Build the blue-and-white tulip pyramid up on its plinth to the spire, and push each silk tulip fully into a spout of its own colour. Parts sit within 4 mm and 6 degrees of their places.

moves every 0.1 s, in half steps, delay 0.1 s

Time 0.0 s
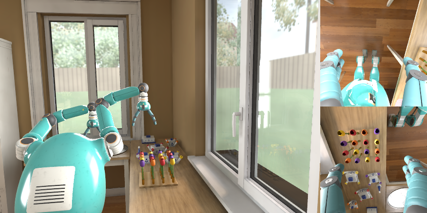C507 R473567592500600499401500489126t500425646i512574647m488574647e402534594 L379599619501600500599499510126t500575645i512426647m488426647e308560603

hold
R500496500 L500496500
R500486500e509502515 L500484500e503492500
R500472497e512496523 L501470498e503480497
R500460497503500500500e512484517 L501458498502500501500e502464494
R500450497e514476511 L500450497e504458493
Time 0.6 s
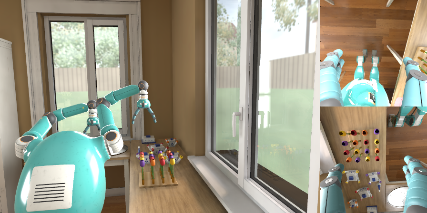C507 R473562591500600499401500489126t500425646i512574647m488574647e404533596 L379594619501600500599499510126t500575645i512426647m488426647e308557603

R500444497e515470507 L500442497e503454490
R501450498e510468503 L500448500501500498500e502454488
R500458500e507466501 L500456500e502456488
R500456500502500501500e505464497 L500456500502500501500e503452487
R500454497e505462494 L501454498e503448484
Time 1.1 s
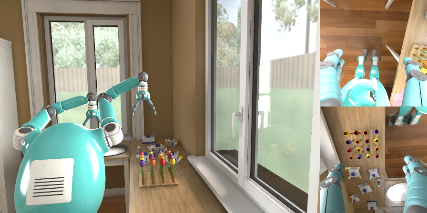C507 R473548591500600501401500490126t500425646i512574647m488574647e407525598 L379580619501600501599499510126t500575645i512426647m488426647e309545600

R501454496e506464492 L500452497e502448481
R501458498e504468493 L498458499e502454481
R500460500e500466487 L500462500e504454480
R500462500e498462480 L501462498501500498500e503454477
R500464500e498464477 L501464498e505458475
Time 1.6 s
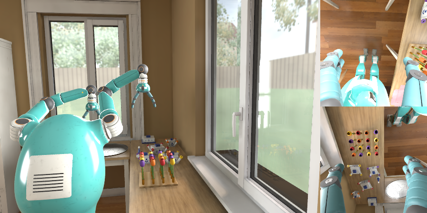C507 R473536590500600501401500490126t500425646i512574647m488574647e408515595 L379567619500600502599500510126t500575645i512426647m488426647e311531595

R500466500e498464475 L500466500500500500500e509458471
R500470503e496470471 L499474502e511462468
R499480507498500499500e495476468 L499484504497500500500e514468465
R497496510496500499500e495492481 L499502507496500499500e512488479
R498506509 L501512506496500499500
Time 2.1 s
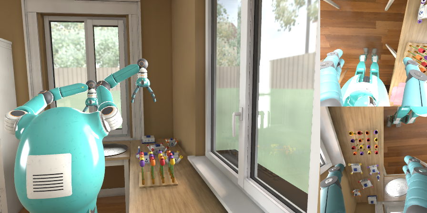C507 R473528591500600501401500490126t500425646i512574647m488574647e407505587 L379560619500600501599500510126t500575645i512426647m488426647e313520587

hold
R502496501
hold
hold
E553500
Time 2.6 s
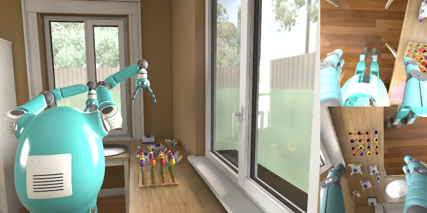C507 R473529592500600499401500490126t500425646i512574647m488574647e407506587 L379562619501600499599499510126t500575645i512426647m488426647e314521586

hold
hold
hold
hold
hold
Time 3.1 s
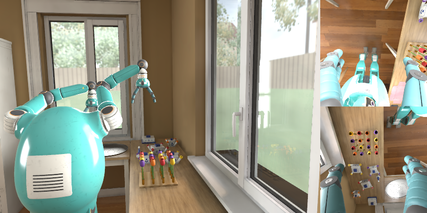C507 R473529592500600499401500490126t500425646i512574647m488574647e407506587 L379562619501600499599499510126t500575645i512426647m488426647e314520586

B501500498
B504502494
B508504487
B512506480
B516508473
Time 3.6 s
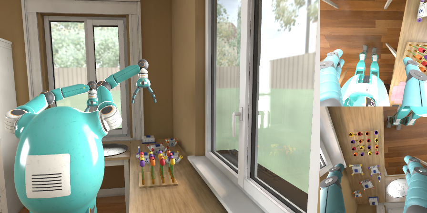C507 R474529591500600500400500492126t500425646i512574647m488574647e407506588 L381561621501600500600499507126t500575645i512426647m488426647e315520589

B520510467
B523511461
B527513455
B531514449
B534515443
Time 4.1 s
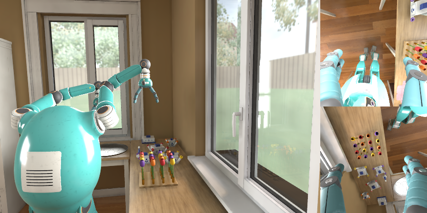C507 R478529588500600500400500507126t500425646i512574647m488574647e411506594 L390561631500600500600500493126t500575645i512426647m488426647e319520608

B537517439
B539518434
B542519430
B544519427
B546520424
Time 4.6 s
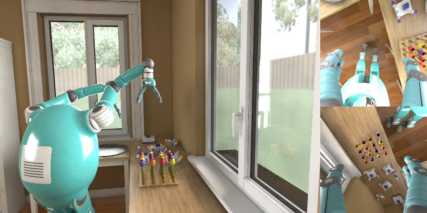C507 R483529581500600500405500532126t500425646i512574647m488574647e420506604 L409561645500600499595500468126t500575645i512426647m488426647e334520639

B548521421
B549521419
B550521418
B550521417
B550522417
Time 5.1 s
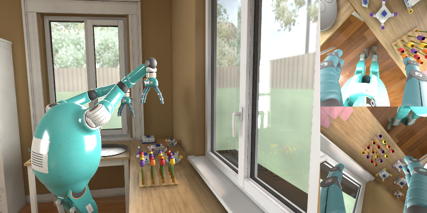C507 R488529572500600500419500559126t500425646i512574647m488574647e434506612 L437561655500600499581499441126t500575645i512426647m488426647e363520671

B550522418
B550521418
B549521419
B547521422
B546520424
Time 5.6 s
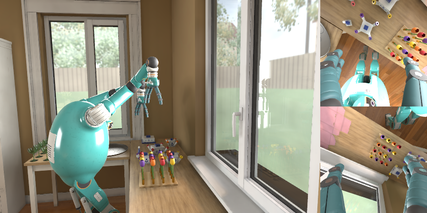C507 R490529561500600500442500581126t500425646i512574647m488574647e451506616 L467562656500600499558500419126t500575645i512426647m488426647e402520694

B544519427
B541518431
B539517435
B536517440
B533516445
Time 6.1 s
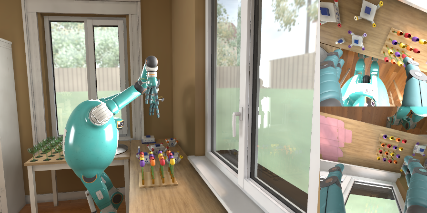C507 R488529552500600500465500594126t500425646i512574647m488574647e466506614 L491561650500600499535500406126t500575645i512426647m488426647e440520704

B530514450
B527512455
B523511461
B519509468
B515507475
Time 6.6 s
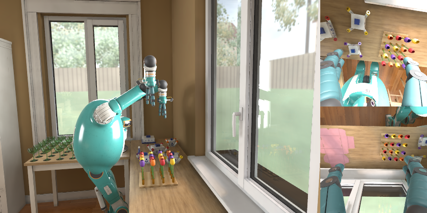C507 R486529546499600500482500598126t500425646i512574647m488574647e475506612 L506562642499600499518500402126t500575645i512426647m488426647e466520704

B511506481
B507504487
hold
hold
hold
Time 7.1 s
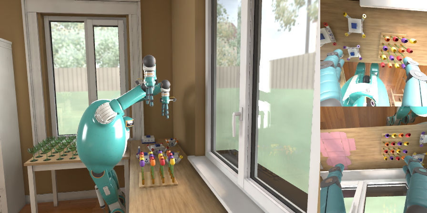C507 R485529544499600500487500599126t500425646i512574647m488574647e479506610 L510562639499600499513499401126t500575645i512426647m488426647e475520703

hold
hold
E501500
E510501
E531504
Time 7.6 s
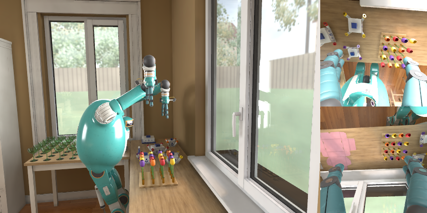C507 R485529544499600500487500599126t500425646i512574647m488574647e478506610 L510562639500600499513499401126t500575645i512426647m488426647e475520703

E560508
E591512
E618516
E639519
E653521
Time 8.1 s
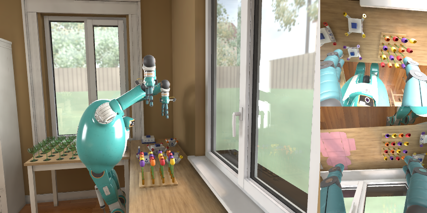C507 R485529544499600500487500599126t500425646i512574647m488574647e478506610 L510561639500600499513499401126t500575645i512426647m488426647e475520703

E660521
E658521
E648519
E630517
E605514
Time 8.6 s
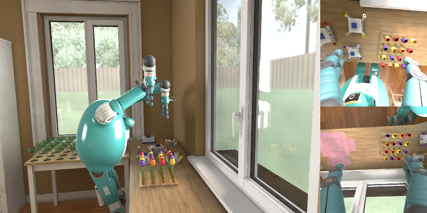C507 R485529544499600500487500599126t500425646i512574647m488574647e478506610 L510561639500600499513499401126t500575645i512426647m488426647e475520703

E575510
E543506
hold
hold
hold
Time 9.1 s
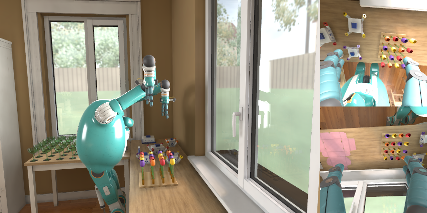C507 R485529544499600500487500599126t500425646i512574647m488574647e478506610 L510561639500600499513499401126t500575645i512426647m488426647e475520703

hold
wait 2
L494508525t500495500i500505500m500505500e493490530
L488518554t500488500i500512500m500512500e489490563
L483528585500494500500t500488500i500512500m500512500e486502588
L479538606503490500500t500490500i500511500m500511500
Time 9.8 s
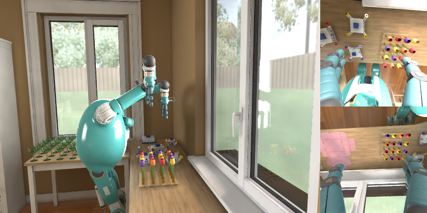C507 R485529544500600500487500599126t500425646i512574647m488574647e478506610 L509563645500600500513500401122t500570646i512431647m488431647e474519709

L474536616506486501500t500493500i500511500m500511500
L472540620506484501500t500494500i500511500m500511500
L472540620506482501500t500494500i500511500m500511500
L472538620508480501500t500494500i500510500m500510500
L474538622508478501500t500493500i500504500m500504500
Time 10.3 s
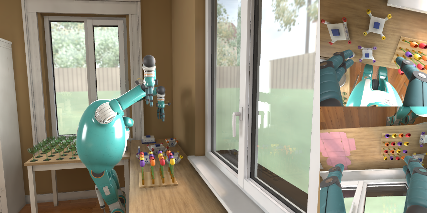C507 R485529544499600500487500599126t500425646i512574647m488574647e478506610 L502574676500600503526503403092t500557646i512448647m488448647e465524739

L474538622507476500500t500492500i500504500m500504500
L471538622507476500500t500499500i500501500m500501500
L471536622510476500500t500494500i500509499m500509499e426504568
L472536623510474500500t500500499i500501500m500501500
L474536622510472497500t500498500i500501500m500501500
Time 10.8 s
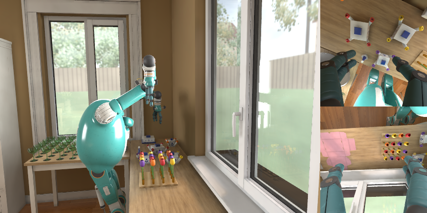C507 R485529544499600500487500599126t500425646i512574647m488574647e478506610 L494584710498599510547510412078t500550646i512455647m488455647e446527761

L474536622510472497500t500498499i500497500m500497500
L472538620510472497500
L471538622511470494500t500498500
L471536622511470494500
L474536622511470494500
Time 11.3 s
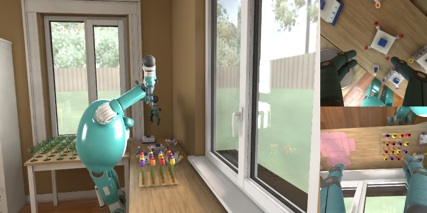C507 R485529544500600500487500599126t500425646i512574647m488574647e479506610 L486595744497598519569515429074t500546645i512455647m488455647e425530773

L474538622512468493500
L472538620512468493500
L472538620511468492500
L472540620513468490500
L472540620514466489500
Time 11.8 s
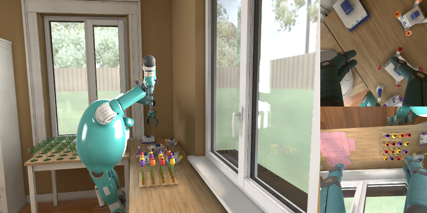C507 R485529544500600500487500599126t500425646i512574647m488574647e479506610 L478605778496596528588517455074t500546646i512455647m488455647e410531777

L474542619514466489500
L474544619514466489500
L473546618513466488500
L474548616515468486500
L477552607514468485500e517522502
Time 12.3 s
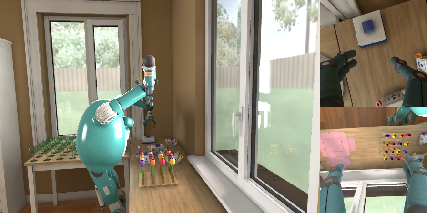C507 R485529544500600500487500599126t500425646i512574647m488574647e479506610 L471617811495592538599511487074t500546646i512455646m488455646e406534778

L481552592512470486500e523522500
L489546566510480490500e523526500
L495540541508488494500
L497520520
hold
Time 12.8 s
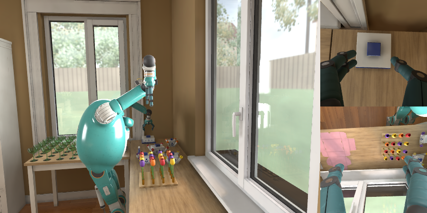C507 R485529544500600500487500599126t500425646i512574647m488574647e478506610 L466630834494588546599501511074t500546646i512455646m488455646e411541779

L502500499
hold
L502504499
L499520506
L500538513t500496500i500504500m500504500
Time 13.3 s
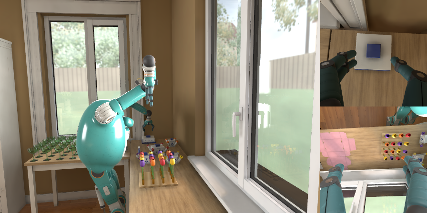C507 R485529544499600500487500599126t500425646i512574647m488574647e478506610 L466631834494588547599500511074t500546646i512455646m488455646e412541779

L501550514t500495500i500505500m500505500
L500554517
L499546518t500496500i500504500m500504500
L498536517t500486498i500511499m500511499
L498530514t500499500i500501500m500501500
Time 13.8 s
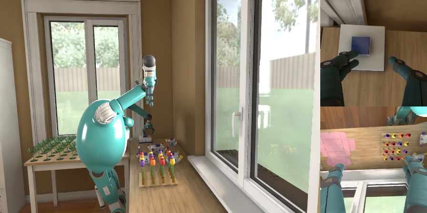C507 R485529544499600500487500599126t500425646i512574647m488574647e479506610 L466643839494588547599501511065t500542646i512460647m488460647e417550778

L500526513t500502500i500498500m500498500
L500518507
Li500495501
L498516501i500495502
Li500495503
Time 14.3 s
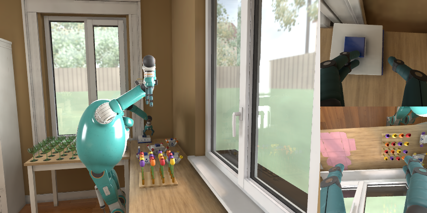C507 R485529544499600500487500599126t500425646i512574647m488574647e478506610 L466647841493588548599501511062t500541645i512463645m488460646e419554777

L499512498t500504500i500491503m500496500
L500496487t500505500i500489503m500495500
L500474477i500488502
L502450473t500503500i500490501
L504434469i500500499
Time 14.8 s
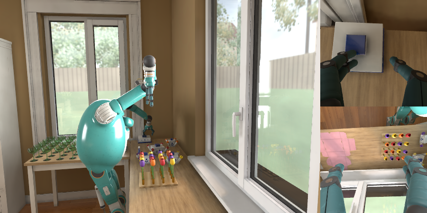C507 R485529544499600500487500599126t500425646i512574647m488574647e479506610 L466645839493588547599502511073t500545645i512453648m488456646e418551778

L503444470i500504499
L502460479i500505499
L502480489
hold
Li500501500
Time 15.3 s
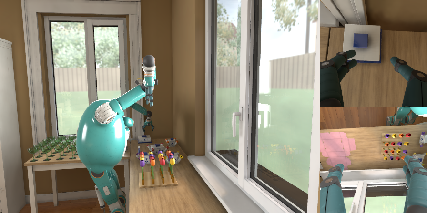C507 R485529544500600500487500599126t500425646i512574647m488574647e478506610 L466632833494588547599500511074t500546645i512454647m488456646e411542779

hold
L498500501
L484496505
L468492511500498500500
L456492515
L453496517
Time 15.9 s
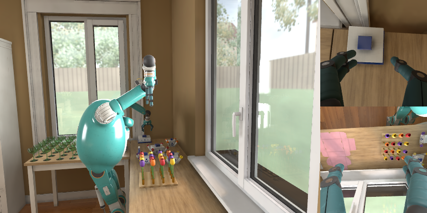C507 R485529544500600500487500599126t500425646i512574647m488574647e478506610 L462631834494588547599500512074t500546645i512454647m488456646e409540779

L463504520
L478512517
L492510509
L497504502
hold
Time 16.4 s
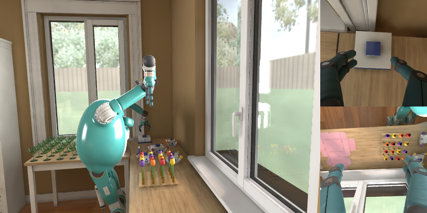C507 R485529544499600500487500599126t500425646i512574647m488574647e478506610 L455632838494588547599500512074t500546645i512455647m488455646e405539779

hold
L499518508
L499536518t500496500i500504500m500504500
L498548524t500495500i500505500
L498548524m500504500
L497542520t500496500i500503500m500504500
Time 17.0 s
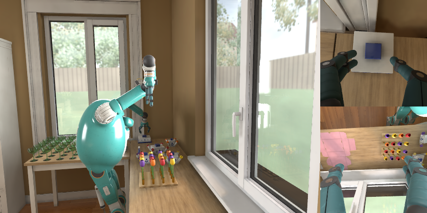C507 R485529544499600500487500599126t500425646i512574647m488574647e478506610 L454639842494588547599501512069t500544645i512457647m488458646e408544779

L498534517t500486498i500511499m500511499
L499530516t500499500i500501500m500501500
L498526514t500502500
L500514507
L500504503
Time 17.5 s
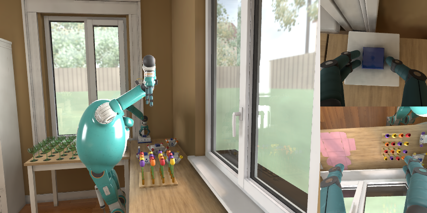C507 R485529544500600500487500599126t500425646i512574647m488574647e478506610 L454648846494588547599501512058t500537645i512462647m488463646e413552779

Lm500498500
hold
Lt500496500i500504500m500504501
Lt500495500i500505500m500505501
hold
Lt500495500i500505500m500505500
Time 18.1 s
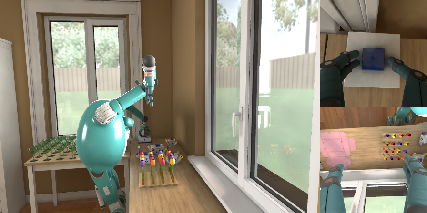C507 R485529544499600500487500599126t500425646i512574647m488574647e478506610 L454648847494588547599501512058t500538645i512463647m488463647e413552779

Lt500495500i500505500m500505500
Lt500495500i500505500m500505500
Lt500495500i500505500m500505500
Lt500499500i500506500m500505500
Lt500501500m500505500
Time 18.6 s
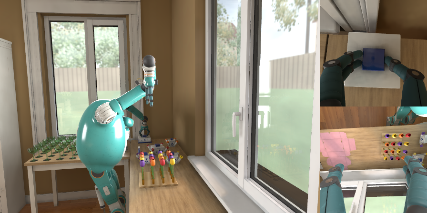C507 R485529544499600500487500599126t500425646i512574647m488574647e478506610 L453648847493588547599501512047t500532645i512469647m488467647e413552779

Li500501500m500505500
Lm500505500
Lm500505500
Lt500495499i500505499m500504499
Lt500482495i500515496m500514496
Lt500471490i500524493m500522493
Lt500468488i500526491m500525492
L503502498i500526491m500526492
L504502482499494498500t500469488i500526491
L505502464499488498500
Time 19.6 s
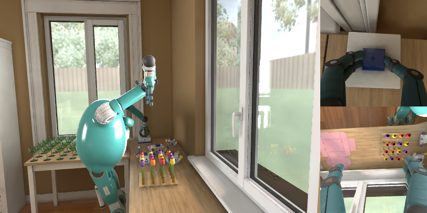C507 R485529544500600500487500599126t500425646i512574647m488574647e478506610 L453648847493588547599501512041t500530645i512472646m488471646e413553779

L507502450499484498500i500525492e504480499
L509502441499482498500
L509502441498482497500
L507502445498482497500
L507502445498482497500
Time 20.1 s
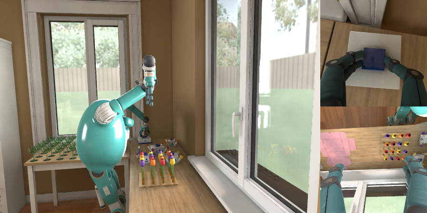C507 R485529544499600500487500599126t500425646i512574647m488574647e479506610 L454648837487588546597501525041t500530645i512474646m488471647e413549779

L507502445498482497500
L508502444498482497500
L508502444499482498500
L508502444498482497500
L508502444498482497500i500523493m500526491
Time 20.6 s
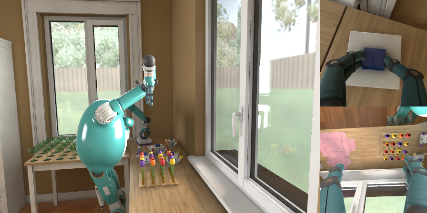C507 R485529544500600500487500599126t500425646i512574647m488574647e479506610 L454648825480588544592501539040t500530645i512474646m488471647e414547779

L508502444499482496500
L510502443499482496500
L510502443498482497500
L508502444498482497500
L507502445499482498500
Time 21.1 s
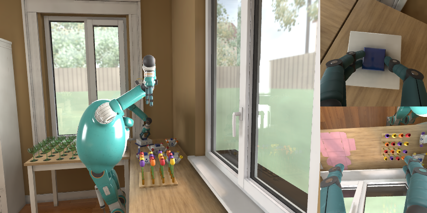C507 R485529544500600500487500599126t500425646i512574647m488574647e479506610 L455648813474588541585501552041t500530645i512474646m488471647e415547778

L507502445499482498500
L508502444499482496500
L509502441499482496500
L507502442498482497500
L507502442498482497500
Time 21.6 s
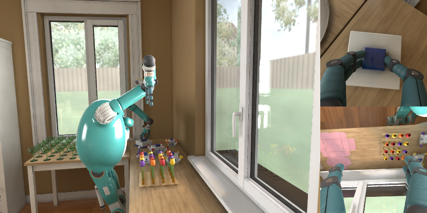C507 R485529544500600499487500599126t500425646i512574647m488574647e479506610 L456648801469588537577500564040t500531645i512475646m488472646e418548778

L507502445499482498500
L507502445499482498500t500467487i500521493e516500495
L507502445500482497500
L506502448500484497500
L505502464498490497500
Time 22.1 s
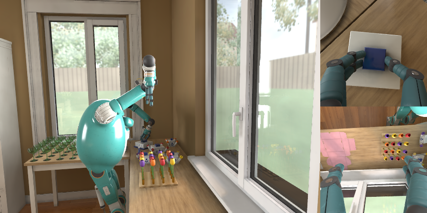C507 R485529545500600499487500599126t500425646i512574647m488574647e479506610 L456648789464588532567500575040t500531645i512475646m488472646e421549777

hold
hold
hold
L502500496t500474491i500515496m500519494
L503498500500500500500t500491498i500505499m500507499
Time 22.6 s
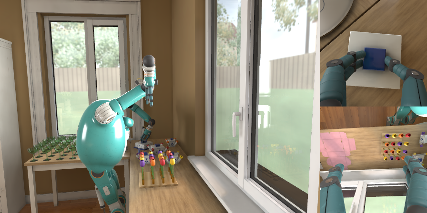C507 R485529544500600500487500599126t500425646i512574647m488574647e479506610 L457648785463588530564501577040t500531645i512475646m488473646e422549777

L509482496t500501500i500499500m500499500
L516462488
L523450480498504497500t500502500i500498500m500499499
L525456474492508496500t500506500i500492500m500495499
L540462453484514492500t500514500i500483501m500486500
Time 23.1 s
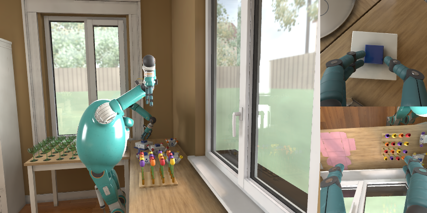C507 R485529544500600500487500599126t500425646i512574647m488574647e478506610 L460642783464588530565501576042t500532645i512475646m488471647e422546776

L551466432477522490500t500521500i500476501m500479500
L560466420475528486500t500524500i500472500m500474500
L564468412475528484500t500527500i500473500m500474500
L567470410476528481500t500522501i500473500m500477501e521490492
L567476410476530481500
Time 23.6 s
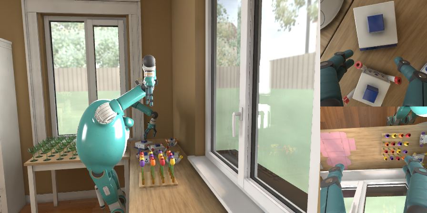C507 R485529544499600500487500599126t500425646i512574647m488574647e479506610 L475632764479596517580506560097t500559646i512444647m488444647e424543776

L563486418478528481500t500507500i500490499m500489499
L553498428480526483500t500504499m500495499
L536514451485520486500t500502499
L520526473493514490500
L510520490496506495500
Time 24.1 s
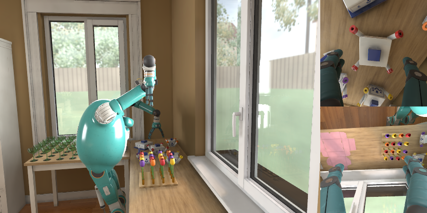C507 R485529544499600500487500599126t500425646i512574647m488574647e478506610 L490630743497600502593502538126t500575646i512426647m488426647e430544773

hold
hold
hold
hold
L500520497
L501540494
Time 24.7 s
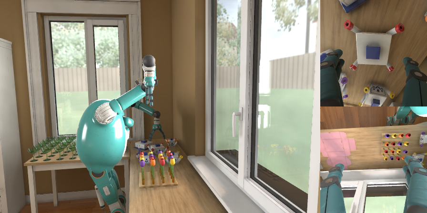C507 R485529544500600500487500599126t500425646i512574647m488574647e478506610 L492632742500600500594500535126t500575646i512426646m488426647e430546773

L501554492
L504560492
L504560495
L502554499t500496500i500505500m500504500
L500544500t500492503i500507502m500506502
